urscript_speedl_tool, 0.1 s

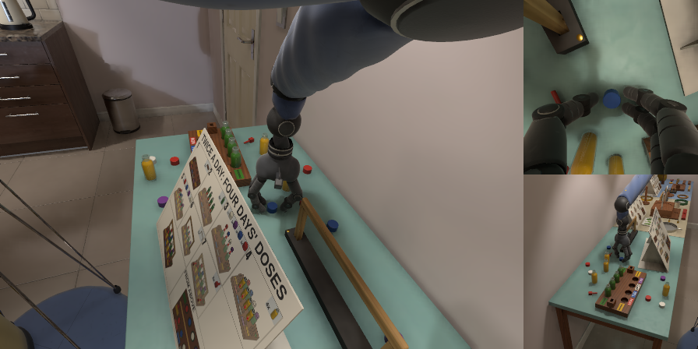R 63 521 520, 0 100 0, -99 -1 10, 39, tips 0 -32 176, 15 30 178, -15 30 178. Camera 543, 4 62 78, 100 -6 0

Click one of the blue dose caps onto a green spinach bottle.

speedl(in_tool([0.000, 0.000, 0.000, 0.00, 0.00, 0.00]), a=5)
rq_move(197)
set_thumb([0.000, 0.045, -0.001])
set_index([0.000, -0.049, 0.000])
set_middle([0.000, -0.058, -0.001])
